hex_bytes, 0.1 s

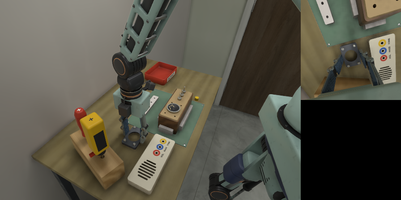R -46 502 417, 1 100 0, 89 -1 -46, 57. Camera 525, 1 64 77, 100 -2 0

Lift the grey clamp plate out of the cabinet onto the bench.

80180080A800800800ADB
